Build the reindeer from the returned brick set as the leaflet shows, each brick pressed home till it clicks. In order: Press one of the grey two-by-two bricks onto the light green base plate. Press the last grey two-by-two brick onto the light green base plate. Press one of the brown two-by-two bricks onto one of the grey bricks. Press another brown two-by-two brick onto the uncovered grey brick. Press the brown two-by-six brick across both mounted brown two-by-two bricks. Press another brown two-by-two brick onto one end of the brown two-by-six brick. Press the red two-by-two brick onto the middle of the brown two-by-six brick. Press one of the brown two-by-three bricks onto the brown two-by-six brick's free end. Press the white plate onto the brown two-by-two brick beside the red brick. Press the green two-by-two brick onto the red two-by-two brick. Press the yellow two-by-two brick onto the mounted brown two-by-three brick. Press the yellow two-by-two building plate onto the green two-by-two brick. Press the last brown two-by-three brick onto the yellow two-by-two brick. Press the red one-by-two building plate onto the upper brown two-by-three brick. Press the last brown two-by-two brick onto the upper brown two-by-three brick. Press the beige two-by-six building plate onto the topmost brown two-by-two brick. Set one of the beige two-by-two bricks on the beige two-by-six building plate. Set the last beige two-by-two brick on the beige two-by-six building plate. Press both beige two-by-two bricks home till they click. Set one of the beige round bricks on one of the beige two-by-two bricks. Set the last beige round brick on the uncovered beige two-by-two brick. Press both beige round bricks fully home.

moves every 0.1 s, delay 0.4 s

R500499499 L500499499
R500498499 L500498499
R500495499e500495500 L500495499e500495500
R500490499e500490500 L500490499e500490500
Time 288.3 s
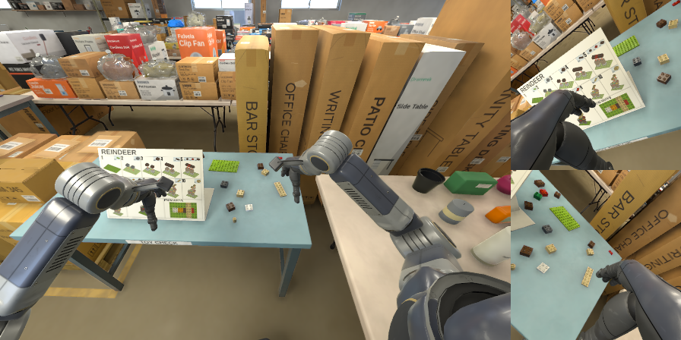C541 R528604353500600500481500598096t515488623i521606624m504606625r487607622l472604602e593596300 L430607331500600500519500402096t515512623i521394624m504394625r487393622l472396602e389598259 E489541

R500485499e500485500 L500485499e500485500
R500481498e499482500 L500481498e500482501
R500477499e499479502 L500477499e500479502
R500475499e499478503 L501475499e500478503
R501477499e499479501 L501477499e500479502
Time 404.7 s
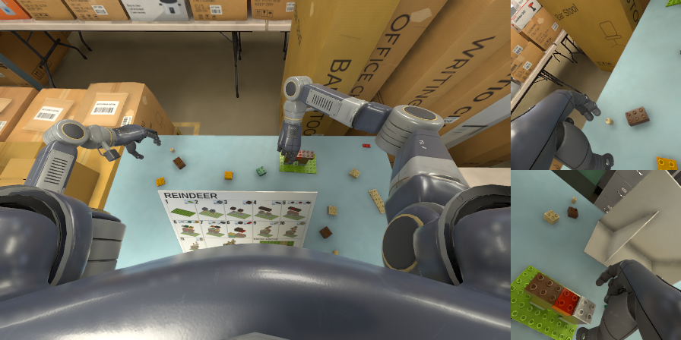C566 R534653336501600506491506401048t515504624i515590625m506544574r490540566l479539559e584581309 L400647337500600500443500418060t515491624i524416626m506416625r490460566l478461559e386595240 E500566

hold
R501502499
R501507498
R501509498t499500500
R500509498
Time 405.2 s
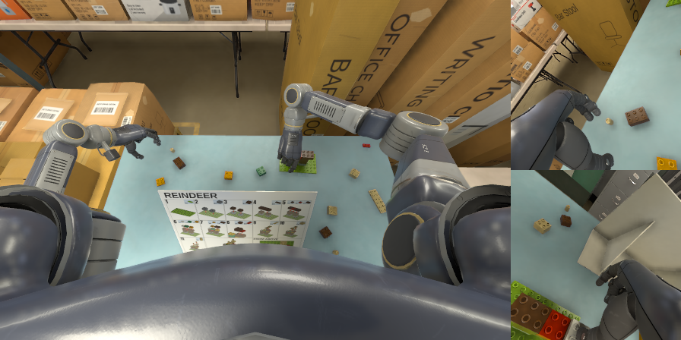C566 R534654329500600500491500400048t515504624i515590625m506544574r490540566l479539559e586584307 L400647337500600500443500418060t515491624i524416626m506416625r490460566l478461559e386595241 E500566

R499511498
R499513498
R499514498
hold
R500511498t496501501
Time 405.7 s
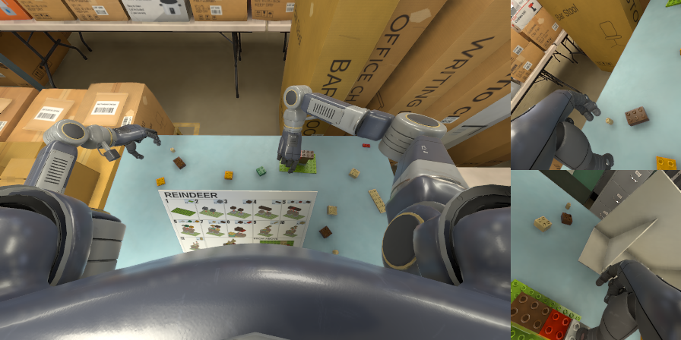C566 R534655330500600502490502400049t516503624i515590625m506544574r490540566l479539559e586584308 L400647338500600500443500418060t515491624i524416626m506416625r490460566l478461559e386595241 E500566

R501507499
R502503500t496502501
R502500501t495503500
R501500500
Rt496501500
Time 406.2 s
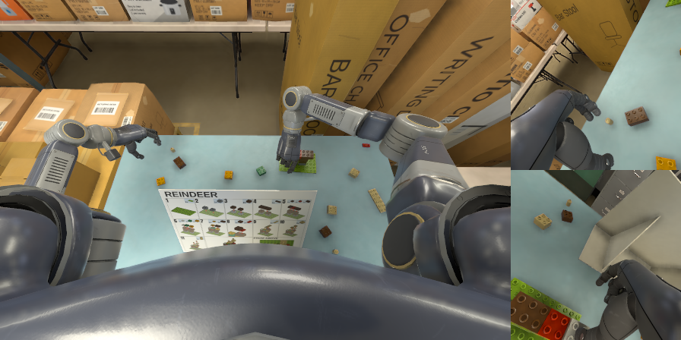C566 R533656330500600505490505401049t517503624i515590625m506544574r490540566l479539559e586585308 L400648338500600500443500418060t515491624i524416626m506416625r490460566l478461559e386595242 E500566

R500500498t496500500
hold
Rt498500499
hold
Rt500500499
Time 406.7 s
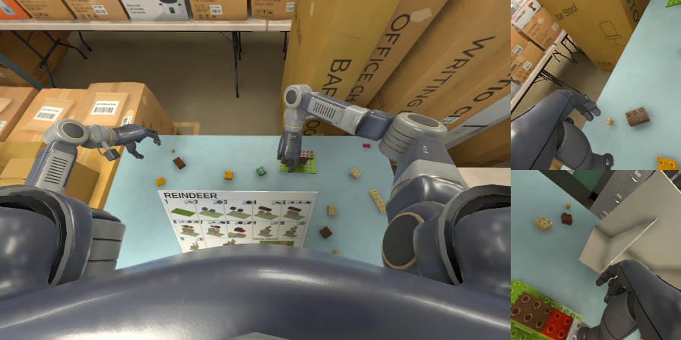C566 R534655329500600501490501400047t514505624i515590625m506544574r490540566l479539559e586584307 L400647337500600500443500418060t515491624i524416626m506416625r490460566l478461559e386595241 E500566

hold
R501496499t501500500
R501491499e502494502
R501491499500502500500t503500501e503494502
R500494499500503500500
R501497499500502500500
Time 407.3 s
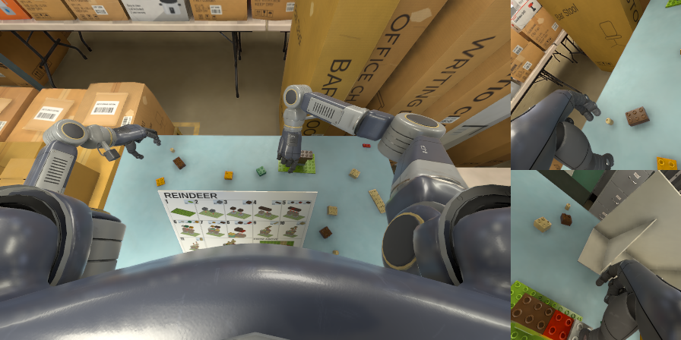C566 R533655329500600500491500400048t511504623i515590625m506544574r490540566l479539559e586585307 L400647337500600500443500418060t515491624i524416626m506416625r490460566l478461559e386595240 E500566

R501499499t501500500
hold
hold
hold
hold
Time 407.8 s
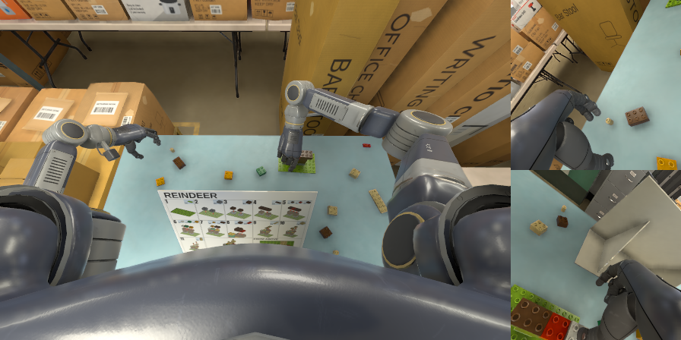C566 R533651329500600500488500401048t514504624i515590625m506544574r490540566l479539559e587582307 L400647337500600500443500418060t515491624i524416626m506416625r490460566l478461559e386595240 E500566

hold
R501500498
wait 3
Rt500499500i500501500m500500501
Rt500495501i502505501m499501514
Rt500490501i505510501m499514535
Rt500487499i506510500m499544547
Rt501489498i506509498m501554535
Ri504506498m501547515
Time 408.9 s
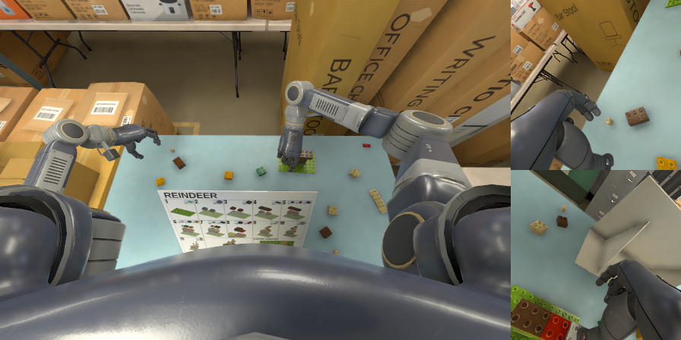C566 R533652329500600500488500401049t515504624i515590625m506544575r490540566l479539559e587583307 L400647337500600500443500418060t515491624i524416626m506416625r490460566l478461559e386595240 E500566

Rm501525502
Rt500499500i501502500m501511500
hold
R500498499500501500500t500512502i500489502m500493500
R497495500500504500500t500517502i500485502m500488500
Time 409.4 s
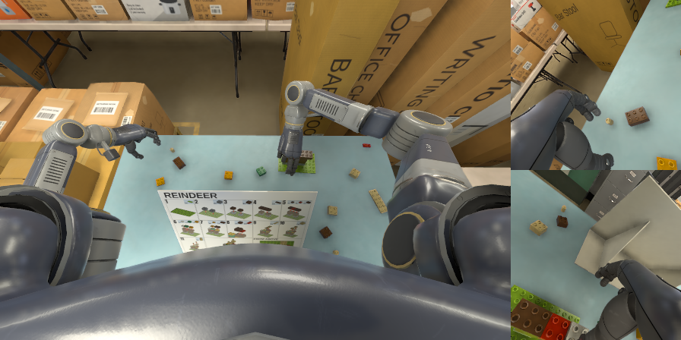C566 R533652329500600500488500401096t515489623i523604624m506595625r490540566l479539559e587583307 L400647337500600500443500418060t515491624i524416626m506416625r490460566l478461559e386595240 E500566

R493494500500508500500i500487501m500488500
R487497499500512500500t499510500i500491500m500488500
R481501498500515500500t500499500i500502500m500499500
R478504497500516500500t500509500i500497500m500495500r500500499l500500499
R478507497500517500500t500502500i500499500m500495500r500500501l500499500e496508497
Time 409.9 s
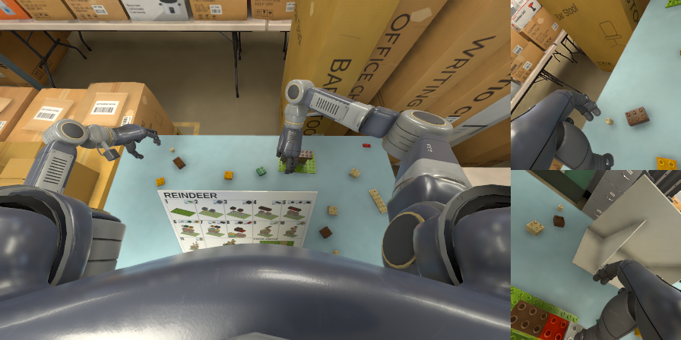C566 R533651329500600500485500401085t516498625i523596626m506599625r490540566l479539559e587583307 L400647337500600500443500418060t515491624i524416626m506416625r490460566l478461559e386595240 E500566

R478509498501518500500t500501499i500493499m500495500r500500501e497508497
R479510498501518501500t500500499i500499499m500497500r500500501l500500501e498510495
R479511498500518501500i500498500e498511494
R480512498500518500500t500509500i500497500m500494499r500500499l500500499
R482514498501518500500t500501500i500498500m500499500l501500500
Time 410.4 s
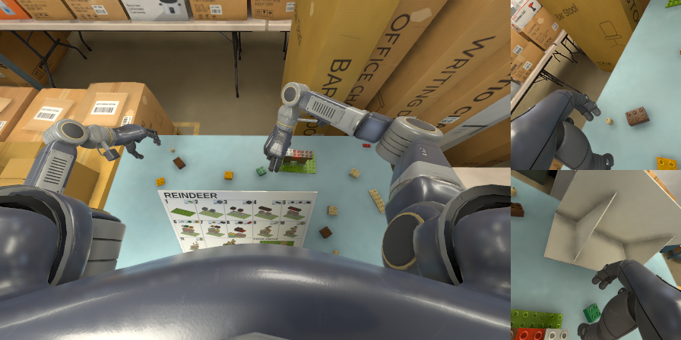C566 R521653329501600500455500411064t515509625i523588626m506587625r490540566l479539559e586587306 L400647337500600500443500418060t515491624i524416626m506416625r490460566l478461559e386595240 E500566

R484515498501517501500t500499500
R489517499500516501500
R494518499500515501500
R498515499501512500500
R500510498501508500500e503504495
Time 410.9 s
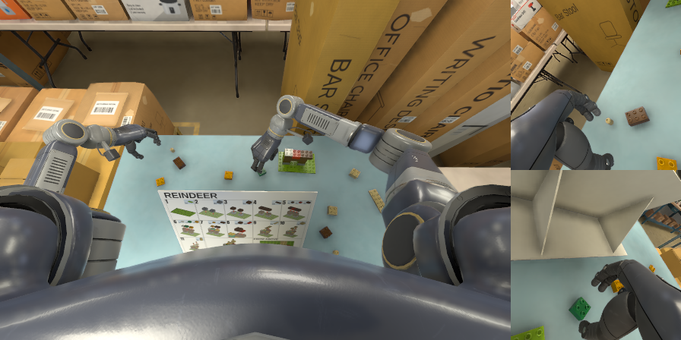C566 R509660328501600500427501432056t515512624i523584625m506583625r490540566l479539559e584593303 L400647337500600500443500418060t515491624i524416626m506416625r490460566l478461559e386595240 E500566

R501505499
hold
hold
R501508499t500502500i500498500m500498500
R501516499499500500500t500505500i500495500m500495500
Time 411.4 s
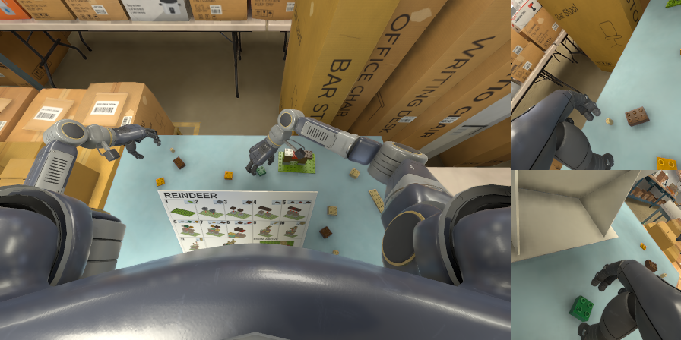C566 R507668328500600500414501450060t515510624i523584625m506584625r490540566l479539560e585598298 L400647337500600500443500418060t515491624i524416626m506416625r490460566l478461559e386595241 E500566

R500517499t500505500m500495500
R500513499t500505500i500495500m500495500
R501508499t500504500i500495500m500495500
Rt500504500i500495500m500495500
Rt500504500i500495500m500495500
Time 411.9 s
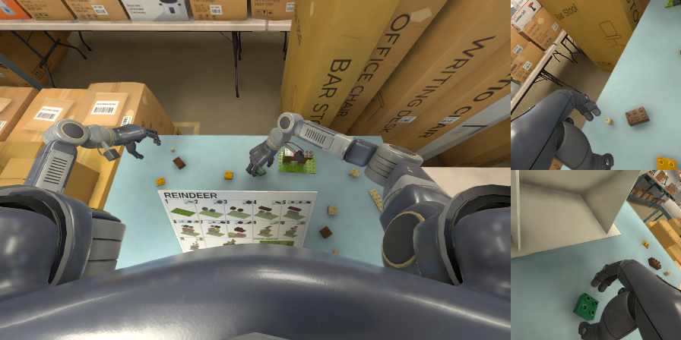C566 R507672328500600499414500450054t515512624i523581625m506581626r490540566l479539560e584600297 L400647337500600500443500418060t515491624i524416626m506416625r490460566l478461559e386595241 E500566

Rt500504500i500495500m500495500
Rt500504500i500495500m500495500
Rt500504500i500495500m500494500
Rt500504500i500495500m500495500
Rt500504500i500495500m500494500
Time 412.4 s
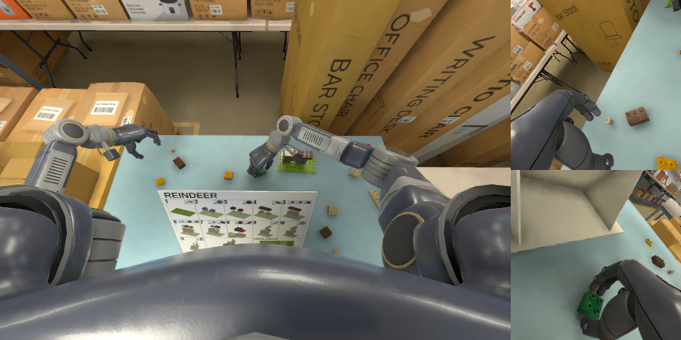C566 R507676328500600499414500450040t515518624i523574625m506574626r490540566l479539560e582601297 L400647337500600500443500418060t515491624i524416626m506416625r490460566l478461559e386595241 E500566

Rt500504500i500495500m500494500
Rt500501500i500499500m500499500
Rt501514497i499495498m500495497r500500499l500500499
Rt502526492i499489496m499489494r500500497l500500497
Rt503533488i498485495m499485493
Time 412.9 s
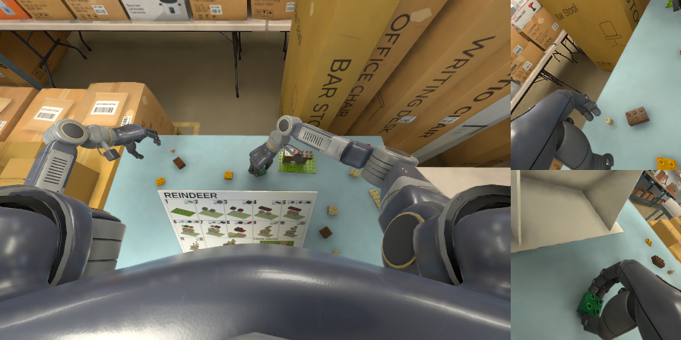C566 R507675328500600500414500450030t515523624i523567626m506567626r490540566l479539560e582601297 L400647337500600500443500418060t515491624i524416626m506416625r490460566l478461559e386595241 E500566

Rr500500497l501500497
R501498499t503532489i498484495m499484494r500500497l501501498
R501489499l501501498
R501480499500501501500r500500497l500500498
R501476499500506501500e512492499
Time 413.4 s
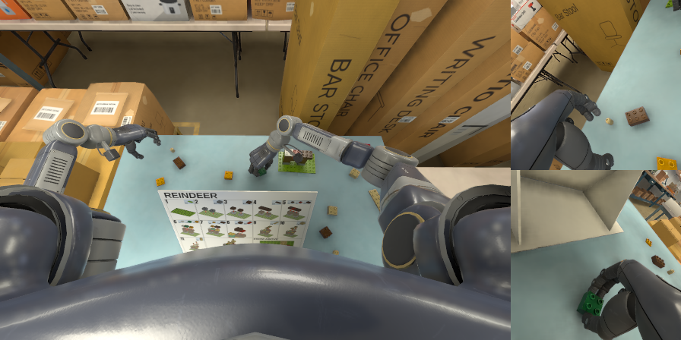C566 R507675328500600500414500450026t516525624i523566625m506565625r490540563l479539557e582601297 L400647337500600500443500418060t515491624i524416626m506416625r490460566l478461559e386595241 E500566

R501476499500511500500t502532488m500484493r500501497l500500498
R501479500500515500500
R502482499500518500500
R502482499500518500500r499501498l500501499
R502482499500518500500e514496492
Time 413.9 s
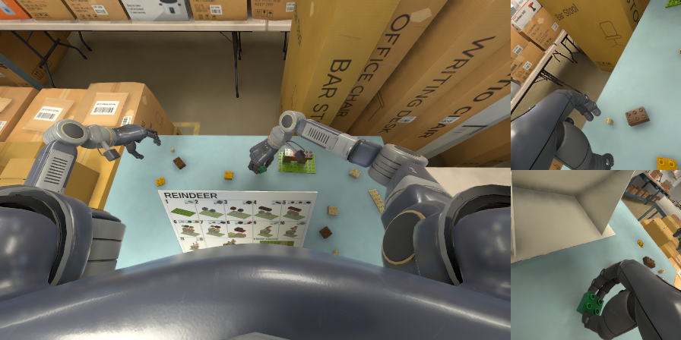C566 R507667328500600500411499455026t516525624i524566625m505565625r490540559l479539554e586600296 L400647337500600500443500418060t515491624i524416626m506416625r490460566l478461559e386595240 E500566

R503483500500518500500
R503483500500518500500r500502499l500501499
R504483501500518500500
R506483501500518500500
R508484501499519500500
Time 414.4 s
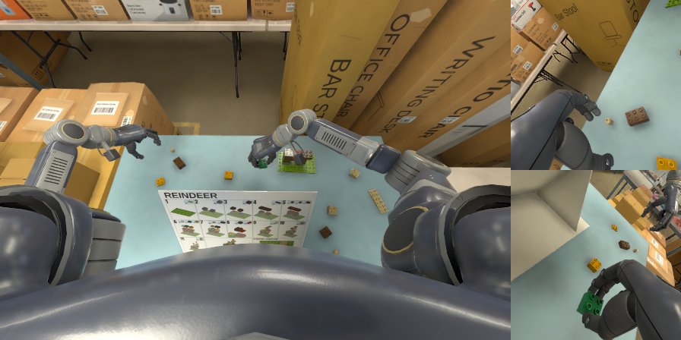C566 R507657328500600500401500487026t515525624i524566625m506565625r490541557l479541552e594598291 L400647337500600500443500418060t515491624i524416626m506416625r490460566l478461559e386595241 E500566

R510486502499519500500
R512490503500518499500
R515493503500518499500e509501487
R516495504500518500500e508502485
R517497505500518500500
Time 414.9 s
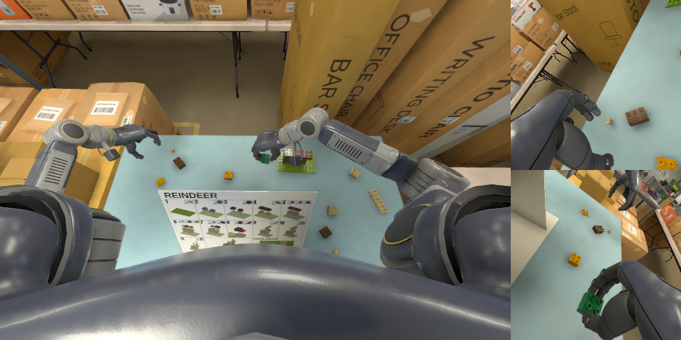C566 R510648329500600499403500523026t515525624i524566625m506565625r490543556l478542551e601597285 L400647337500600500443500418060t515491624i524416626m506416625r490460566l478461559e386595241 E500566

R517498504500518500500
R517498504500518500500
R517498505500518500500
R517499505500518500500
R517500504500518500500
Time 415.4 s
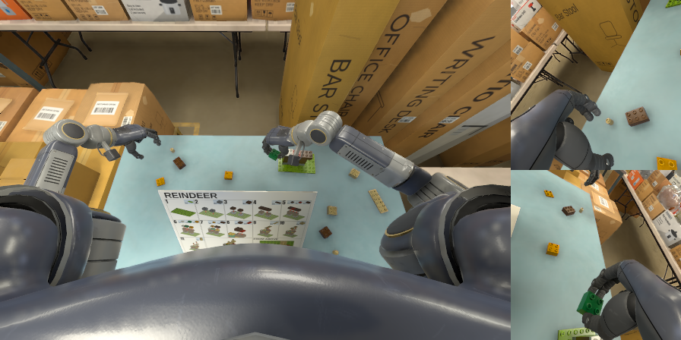C566 R518645332500600499417500555026t515525624i524566625m506565625r490543556l478542551e605599276 L400647337500600500443500418060t515491624i524416626m506416625r490460566l478461559e386595241 E500566

R517500504500518499500
R517500504499518499500
R516501505500518500500
R517502505500518500500e494509491
R517502504500518500500e494508492
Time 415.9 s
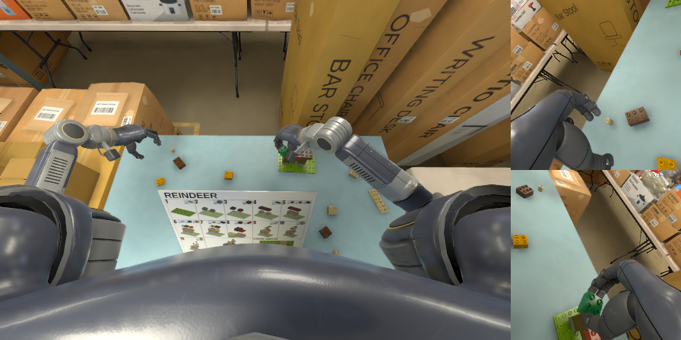C566 R528645335499600499441500581026t515525624i524566625m506565625r490543556l478542551e604604267 L400647337500600500443500418060t515491624i524416626m506416625r490460566l478461559e386595241 E500566

R516504504500518500500
R515506504500518500500
R513508503500517500500
R509510502500516499500
R505510501500513499500
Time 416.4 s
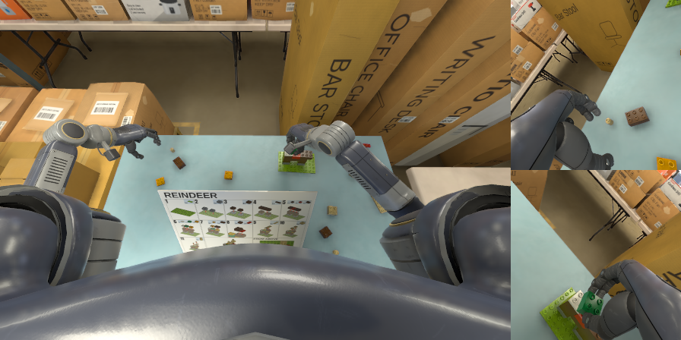C566 R536645338499600499469501595026t515525624i524566625m506565625r490543556l478542551e601609260 L400647337500600500443500418060t515491624i524416626m506416625r490460566l478461559e386595241 E500566

R502508500500509500500
hold
R501501498500501500500
hold
R501499499
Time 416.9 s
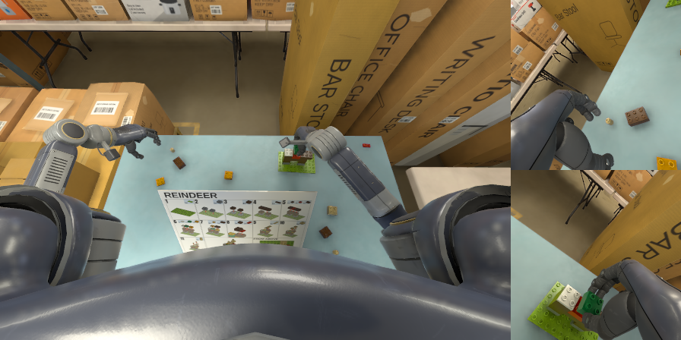C566 R542650340499600499500501600026t515525624i524566625m506565625r490543556l478542551e594616256 L400647337500600500443500418060t515491624i524416626m506416625r490460566l478461559e386595241 E500566

hold
R501501500501500499500
R502504500502501499500
R502505500502501500500
R501505500
R499504499
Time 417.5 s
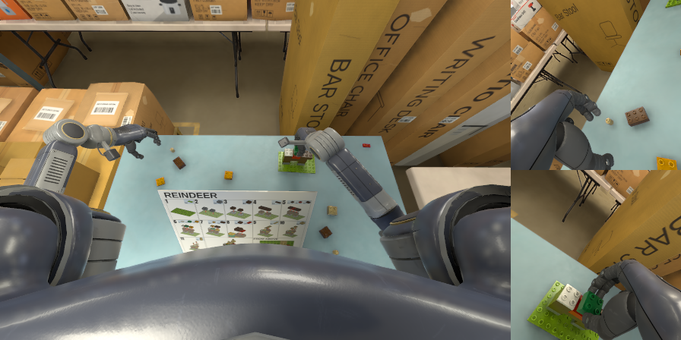C566 R542651340499600499504501600026t515525624i524566625m506565625r490543556l478542551e592616256 L400647337500600500443500418060t515491624i524416626m506416625r490460566l478461559e386595241 E500566

hold
R499500499
R500501499
R501502499
R501502499
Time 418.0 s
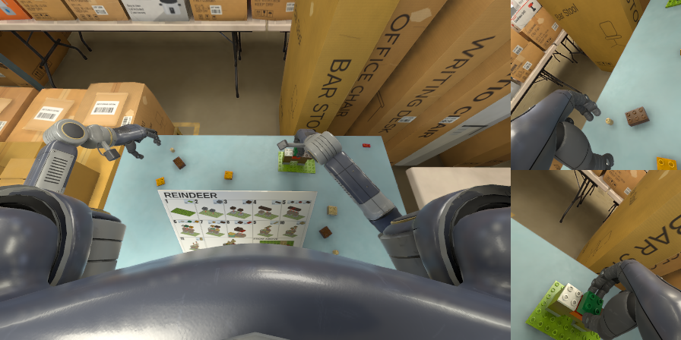C566 R542654341499600501505499600026t515525624i524566625m506565625r490543556l478542551e592617254 L400647337500600500443500418060t515491624i524416626m506416625r490460566l478461559e386595241 E500566

Rt504532488
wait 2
R501504499
R501506499
R501506498
R501506498
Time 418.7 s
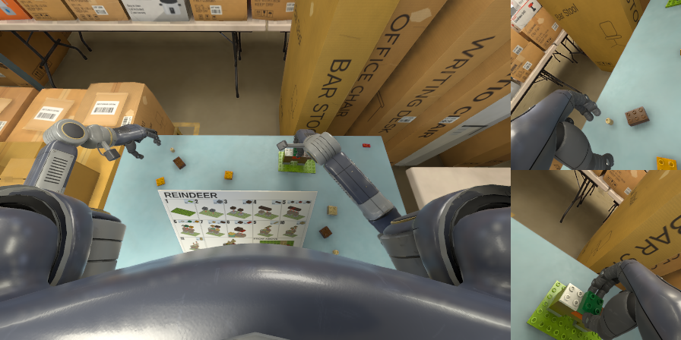C566 R542654341499600501505499600026t516525624i524566625m506565625r490543556l478542551e592617254 L400647338500600500443500418060t515491624i524416626m506416625r490460566l478461559e386595241 E500566

R501508498
R501509498
hold
hold
R501507498
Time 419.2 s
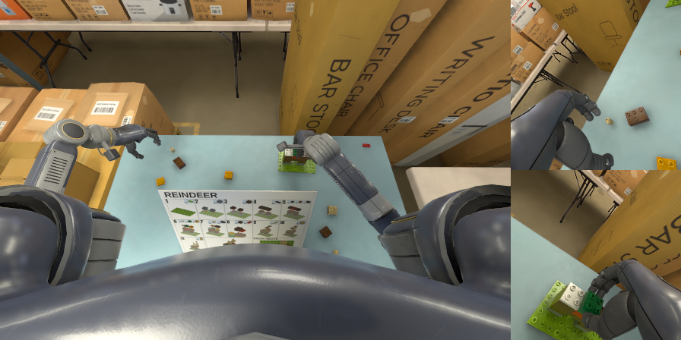C566 R542655341499600502505498600026t516525624i524566625m506565625r490543556l478542551e592617254 L400647338500600500443500418060t515491624i524416626m506416625r490460566l478461559e386595241 E500566

R501505499
hold
hold
R501502499500500500500t502524492i498488496m499488495
R501500500t500508498i499496499m500496499
R501500500t500499500i500501500m500501500
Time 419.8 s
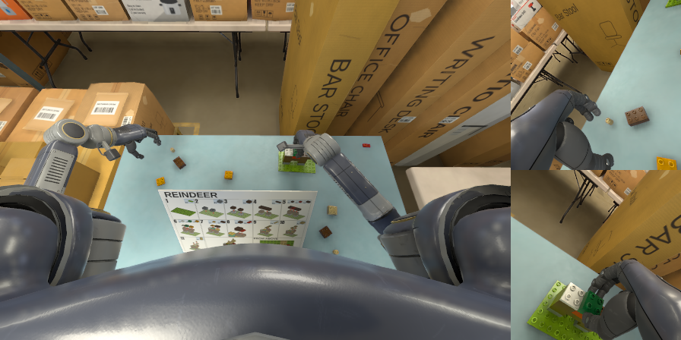C566 R542655341499600502505498600026t516525624i524566625m506565625r490543556l478542551e592617254 L400647338500600500443500418060t515491624i524416626m506416625r490460566l478461559e386595242 E500566

R501498499t500498500i500502500m500502500
R501490498t500498500i500504500m500503500
R500481499501499500500t500497500i500504500m500504500e505496507
R496474498501494500500t500490500i500512500m500512500r500498504l500498504
R490472496500489500500t500487500i500515500m500516500r500499503l500499503
R480477494499485500500t500490500r500498507l501498506
